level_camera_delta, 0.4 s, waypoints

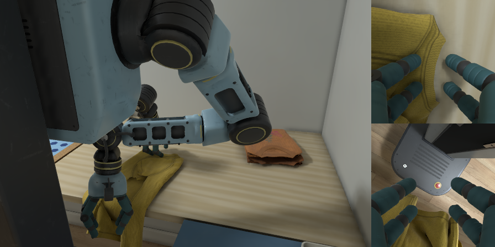R -191 455 490, -8 97 -23, -95 -14 -28, 37, tips 19 -26 131, 19 27 132, -19 27 131, -19 -27 131. L -104 442 849, 13 94 32, 34 -34 87, 26, tips 19 21 131, 19 -21 131, -19 -21 131, -19 21 131. Base. Camera 465, -1 38 93, 100 2 0

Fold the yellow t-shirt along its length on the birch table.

R507490498495486506463t500521493i500469489m500469489r500531489 L501501504500500500504t500500500i500496502m500500499r500500499 B501500500
